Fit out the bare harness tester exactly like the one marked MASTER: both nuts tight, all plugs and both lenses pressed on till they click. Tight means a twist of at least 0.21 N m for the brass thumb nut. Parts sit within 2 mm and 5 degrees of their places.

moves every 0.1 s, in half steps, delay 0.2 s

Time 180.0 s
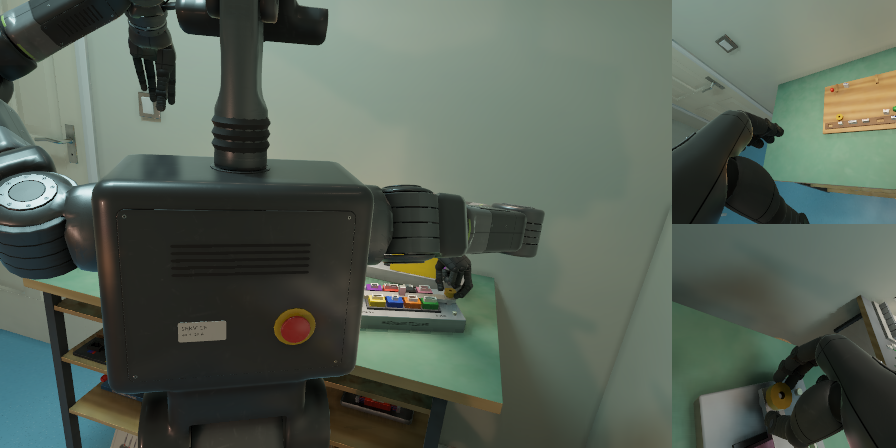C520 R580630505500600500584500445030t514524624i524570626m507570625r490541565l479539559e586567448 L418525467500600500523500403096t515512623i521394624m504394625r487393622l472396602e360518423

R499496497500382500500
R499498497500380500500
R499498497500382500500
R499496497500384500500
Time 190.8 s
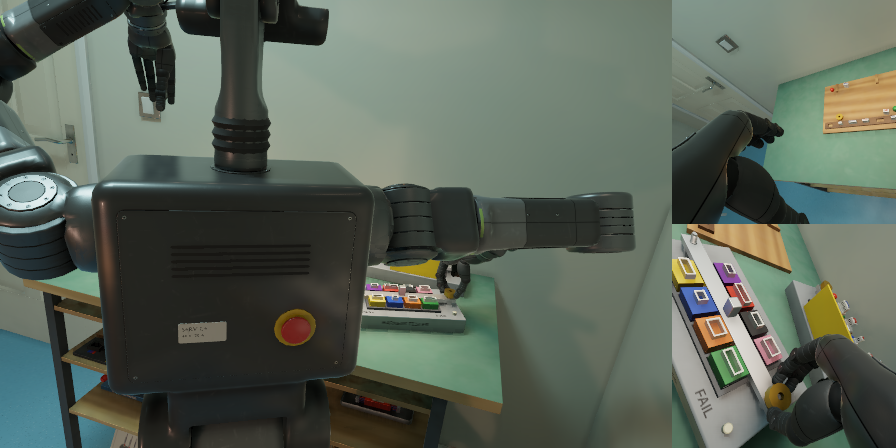C520 R580630504500600500445500584022t514529624i524565625m506566625r490541558l479540553e603551417 L418525467500600500523500403096t515512623i521394624m504394625r487393622l472396602e360519423

R496496499501556498500t503511497i499493498m500494498
R497496497501556498500t503515496i498492498m500493498r499501499
R496498499501556498500t504516495i498491497m500492497r500501499
R496496499500556500500
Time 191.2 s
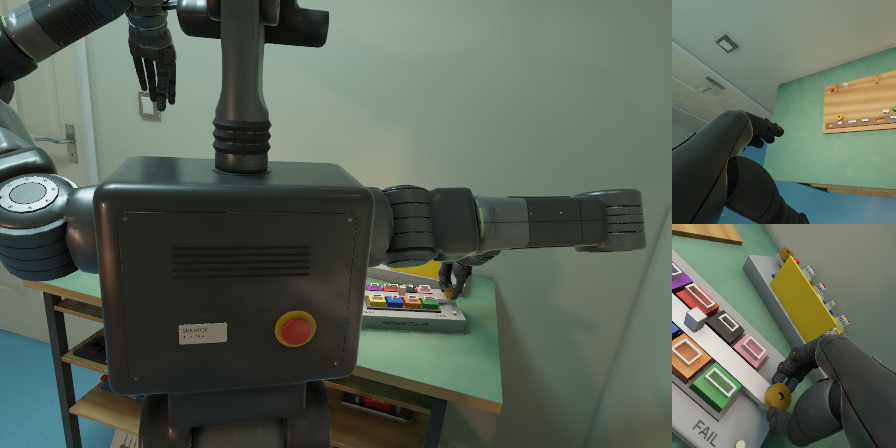C520 R580630504500600499481501598022t514528624i524565625m506566625r490541557l478541551e604549413 L418525467500600500523500403096t515512623i521394624m504394625r487393622l472396602e360519423

R496496499500560500500t503515496r500501499
R496496499501576498500
R496496501501592498500
R496496501501606498500
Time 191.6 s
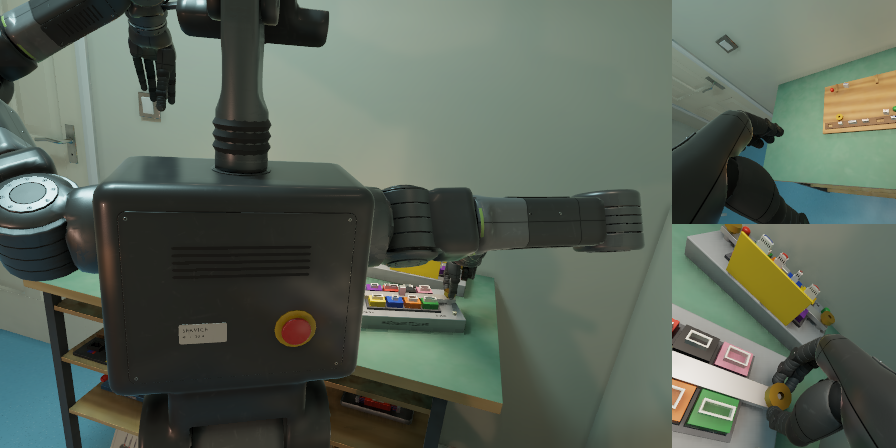C520 R580630504499600499521501598021t515529624i524566625m506566625r490542556l478542551e604549414 L418525467500600500523500403096t515512623i521394624m504394625r487393622l472396602e360519423

R496496501501614498500e475544576
R496496501499618497500
R495496502499620497500t503513496i499491498m500493497
R497496503499620497500e452540587
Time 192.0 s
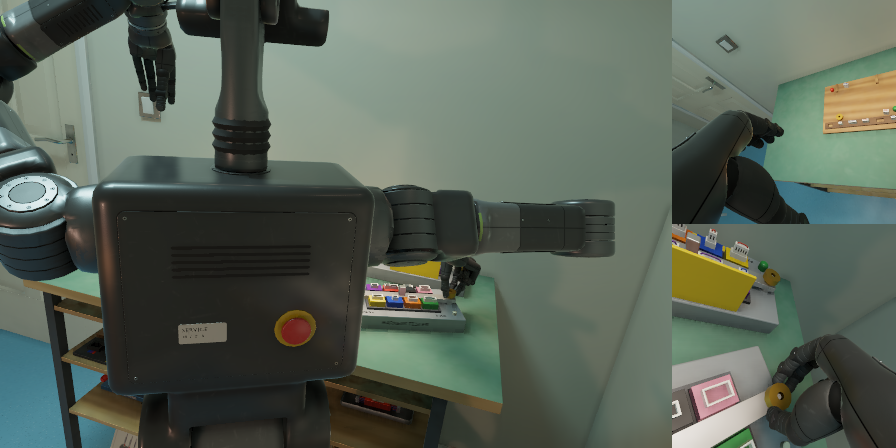C520 R580630504499600500581500559021t515529624i524566625m506566624r490543556l478542551e601555423 L418524467500600500523500403096t515512623i521394624m504394625r487393622l472396602e360519423

R497496501499620497500
R497496501498620499500i498493498m500494498
R497496501498620499500t504512497i498494499
R497496501498598499500t502505499i499497499m500498499
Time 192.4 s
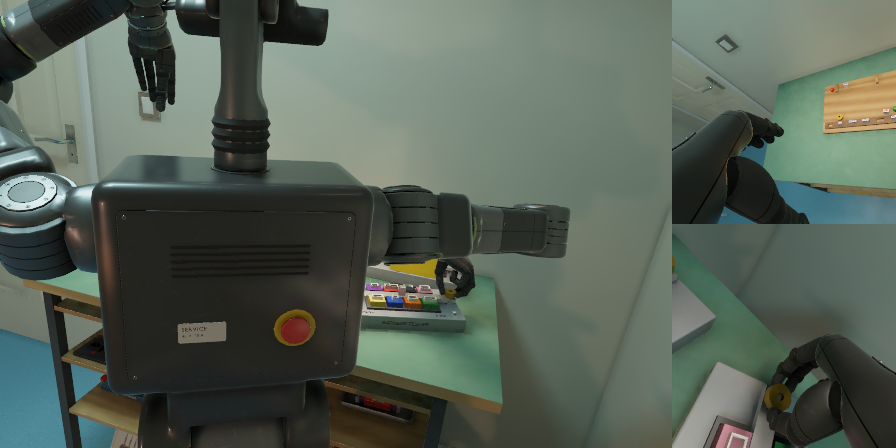C520 R580630504500600501598500482021t514528624i524565625m506565624r490543556l478542551e593563440 L418525467500600500523500403096t515512623i521394624m504394625r487393622l472396602e360519423

R496496501498568499500t500499500i501500500m500500499e469510534
R497496501500536500500i501500500m500501500
R498496499500516500500t500498500i500501500m500501500
Rt500498500i500502500m500501500
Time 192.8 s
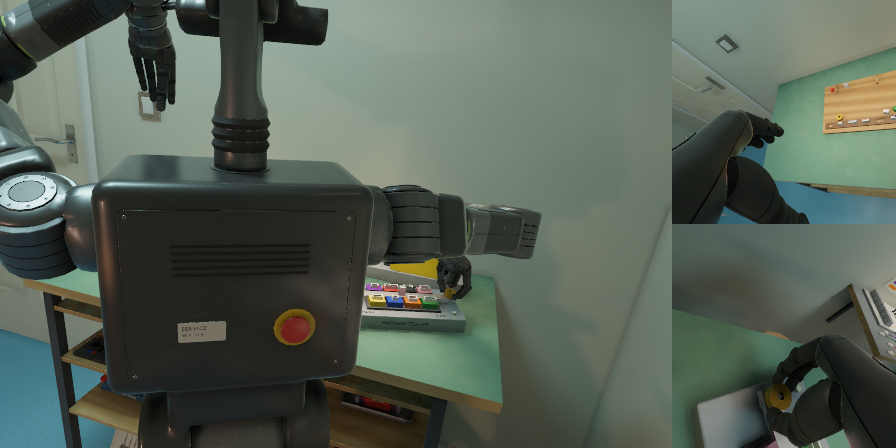C520 R580630505500600500571500429024t514528624i525566625m506567624r490543556l478542551e585568450 L418525467500600500523500403096t515512623i521394624m504394625r487393622l472396602e360518423

R496496499t500498500
hold
R498496499500494500500i499500499
R499498497500480500500
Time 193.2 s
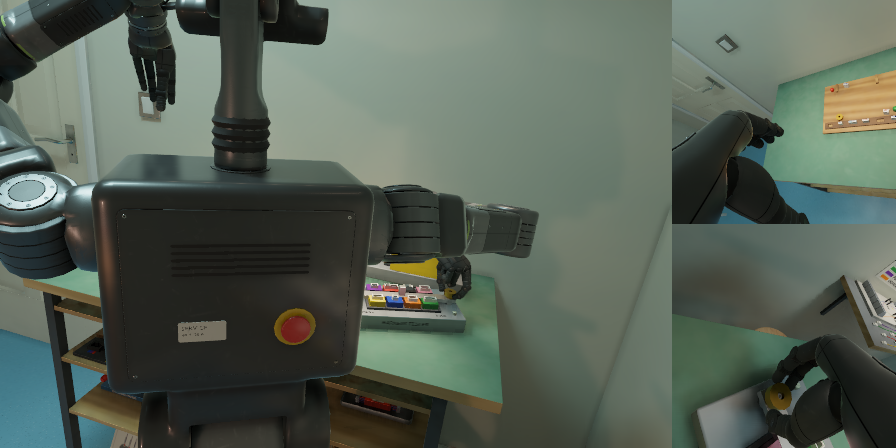C520 R580630505500600500568500427028t514526624i525568625m506569625r490543556l478542551e584568451 L418525467500600500523500403096t515512623i521394624m504394625r487393622l472396602e360518423

R499498497501458498500m500499499
R499496497501422498500i500499500
R499496497500392500500
R499496496500374500500
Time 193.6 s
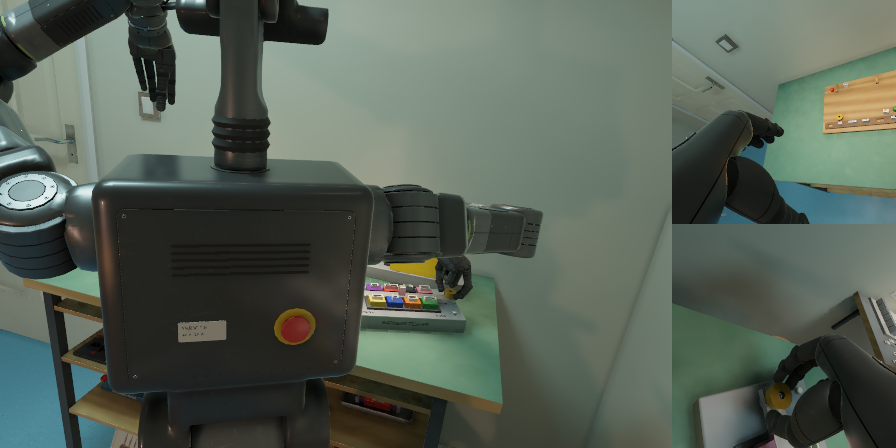C520 R580630505500600500581500441028t514525624i524568625m506569624r490543556l478542551e585568449 L418525467500600500523500403096t515512623i521394624m504394625r487393622l472396602e360518423

R499498496500372500500
R499498496500374500500
R499498497500372500500i500501500r500500501l500500501
R499496497500372500500t501499500m500500501r500500503
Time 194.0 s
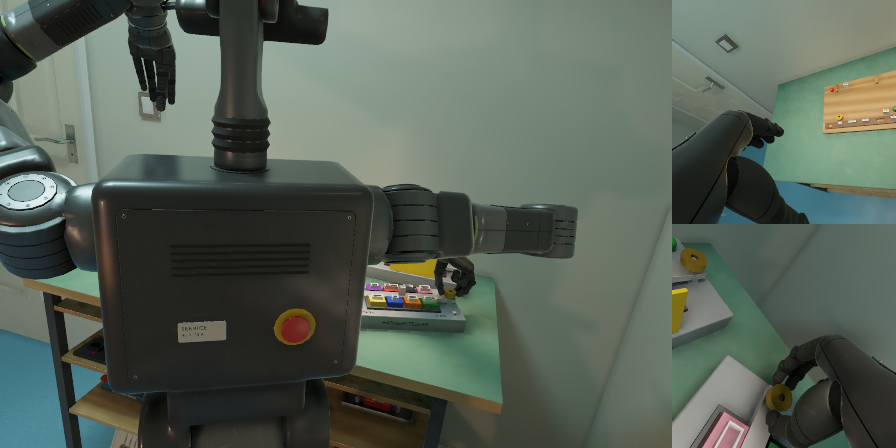C520 R580630505500600500598500522028t514525624i524568625m506568624r490543556l478542551e595562437 L418525467500600500523500403096t515512623i521394624m504394625r487393622l472396602e360518423

R499496497499378502500m500501501r500499504l501497503
R499496497501392503500i500501500r500499502l501498505
R501496498501410503500r500500502
R503498499502420501500r500500502l500500503
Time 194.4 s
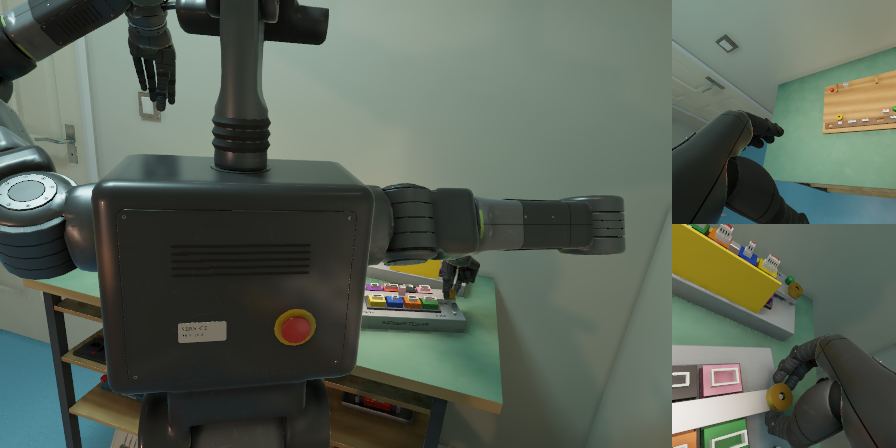C520 R580630504501600499547501588029t515524624i524569625m506569625r490542559l479540553e602553420 L418525467500600500523500403096t515512623i521394624m504394625r487393622l472396602e360518423

R502498501502430501500l500500502e505492480
R501496503502440501500r500500502
R499496502500444500500r500500502
R500498500500444500500l500500501
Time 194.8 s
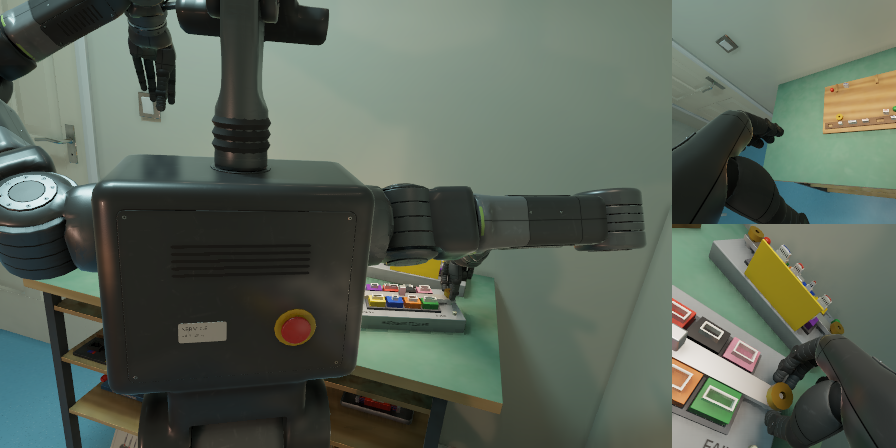C520 R580631504500600500496500600030t515524624i524569625m506570625r490542561l478539557e604548413 L418525467500600500523500403096t515512623i521394624m504394625r487393622l472396602e360518423

R500498500500442500500i499500501r500500502
R500498500500440500500t500499501l501500501
R498498499500438500500l501500501
R496498501499438502500r500499501
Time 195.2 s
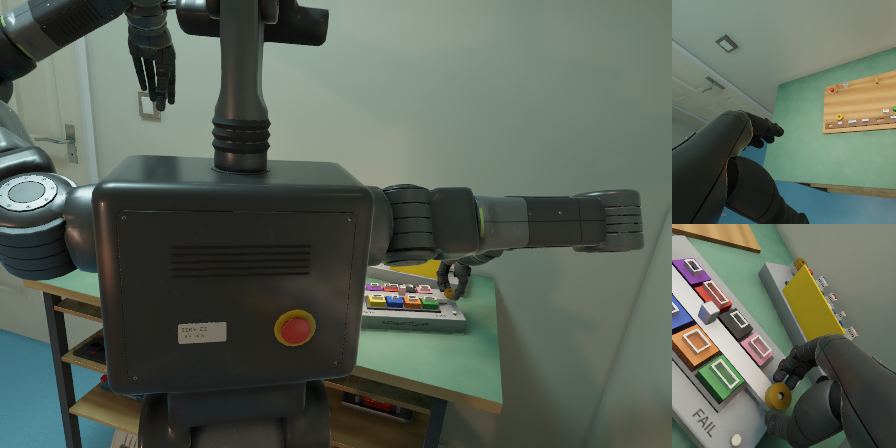C520 R580630504501600500459501591030t515524624i524570625m506569625r490542564l478539558e604549414 L418525467500600500523500403096t515512623i521394624m504394625r487393622l472396602e360519423

R497496501499428502500l500500501
R497496501500404500500r500499501
R497496501502384501500r500499501
R497498501500374500500e453544604
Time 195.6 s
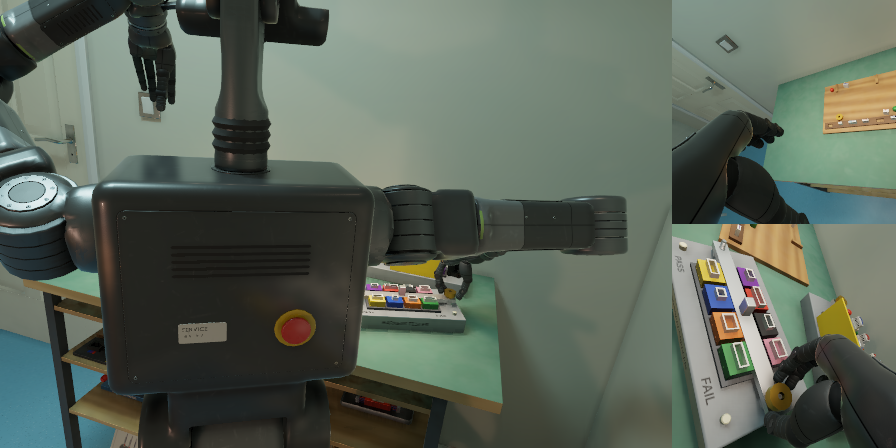C520 R580630504500600499422501563031t515523625i523569626m506569625r490541565l479539559e603553419 L418525467500600500523500403096t515512623i521394624m504394625r487393622l472396602e360519423

R497500501500374500500
R497498501501374498500
R498498499499372497500
R499498497499372497500e425510592
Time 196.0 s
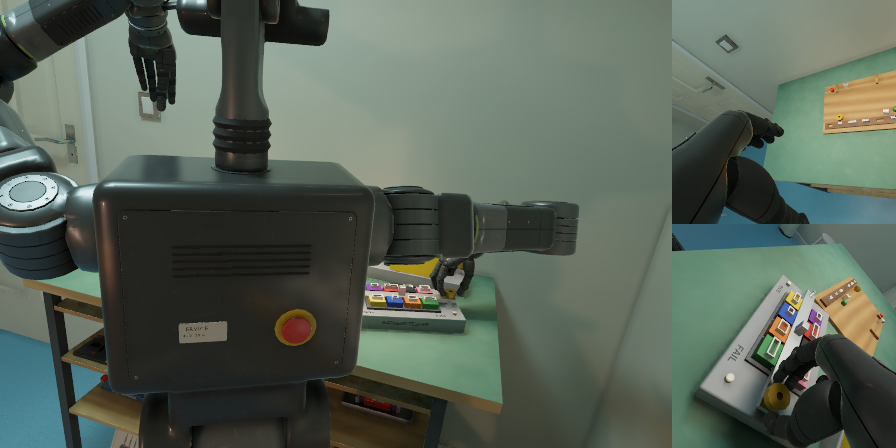C520 R580630505499600501401500483031t515523625i523569626m506569625r490540566l479539560e595561437 L418525467500600500523500403096t515512623i521394624m504394625r487393622l472396602e360519423

R499496497497384497500
R499496497497414497500
R501498498499448496500t500506500i500494500m500496501
R501498498499476496500
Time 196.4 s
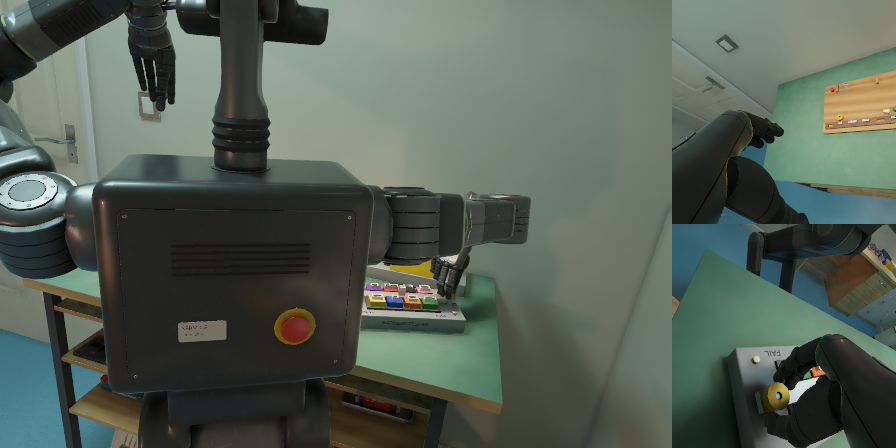C520 R580630505499600500445500417031t515523625i523569626m506569625r490540566l479539560e581564454 L418525467500600500523500403096t515512623i521394624m504394625r487393622l472396602e360518423

R501498498t500506499m500495500
Ri500496499m500499499
Rt501514496i499491497m500495497r500500498l500500498
Rt502519494i499489496m500493496r500500497l501500497
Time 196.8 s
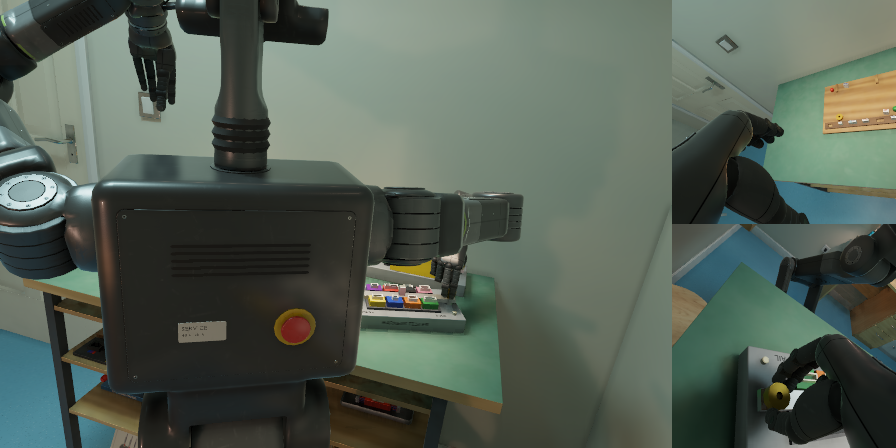C520 R580630505500600500459500409024t515527625i524566626m506566626r490540566l479539560e579564457 L418525467500600500523500403096t515512623i521394624m504394625r487393622l472396602e360518423

R499498497500506500500t502519494m500492497
R499496497502520501500t502521493i498488496m499492497r500500497l501501497
R499496497502542501500t503522493i498487496m499491497r500500497
R499496497500568500500l500500498
R499496497500586500500r500500497l500500498
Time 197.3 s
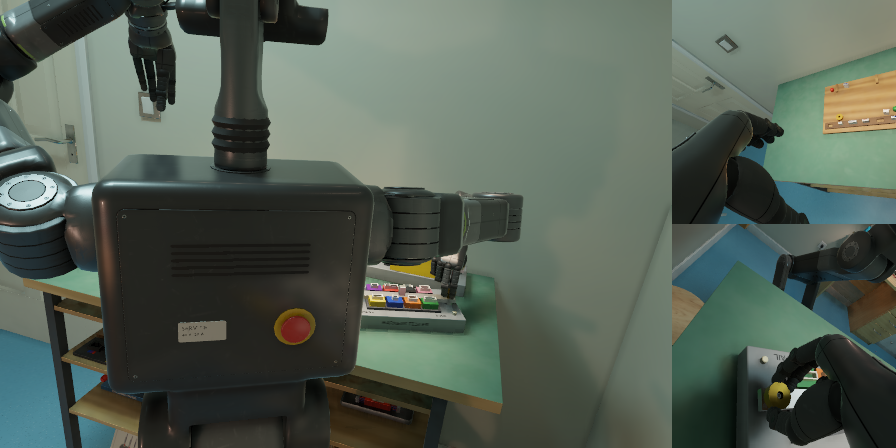C520 R580630505500600500454500411021t514529624i525565625m507565625r490540563l479539557e579564456 L418525467500600500523500403096t515512623i521394624m504394625r487393622l472396602e360518423

R499496497500594500500t503521493i497488496m500492497l500500498
R499496496502594501500r500501497l500501498e558484433
R499496496502594501500t504523492i497487496m500491497l500501498
R499496497502596501500t504526490i498486495m500490496l500501498
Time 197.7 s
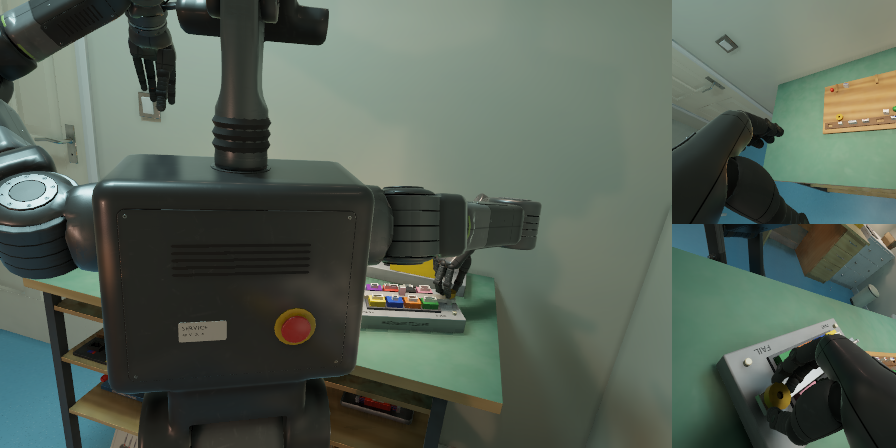C520 R580630505501600500415500447021t514529624i525565625m506565625r490540559l479540554e586564449 L418525467500600500523500403096t515512623i521394624m504394625r487393622l472396602e360518423

R497496497502596501500t504527490i498485495r499501499
R497496497502596501500l500501499
R497496497502596501500t504526490m499490496r500501499
R497496497500594500500t505525491i498486496m499491497r500501499
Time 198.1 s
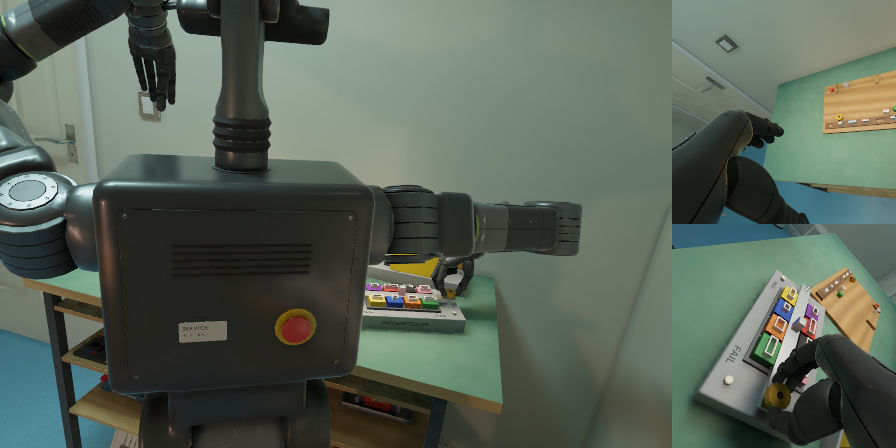C520 R580631505501600500400501509021t514529624i524565625m507565624r490541557l478541552e597560434 L418525467500600500523500403096t515512623i521394624m504394625r487393622l472396602e360518423

R497498497500592500500t505524492i498487496r500502499
R497498497500586500500t505523492
R496498499502574501500t504522493m500492497
R496498499503562499500t504521493i498488496
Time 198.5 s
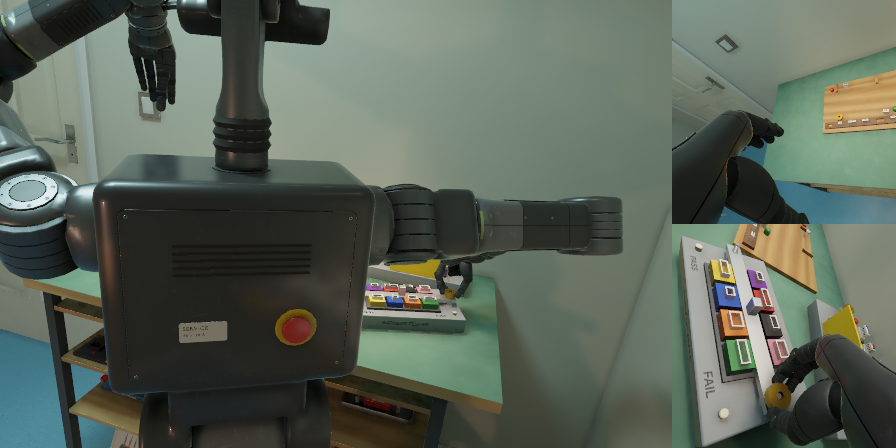C520 R581630504500600499427501568021t514529624i524565625m506565625r490542556l478542551e602553419 L418525467500600500523500403096t515512623i521394624m504394625r487393622l472396602e360519423

R496498499501556498500t504520493m500493497
R494498498501554498500t504519494i498489497
R494498498500554500500
R496498501500554500500t504521493i498488496m500492497
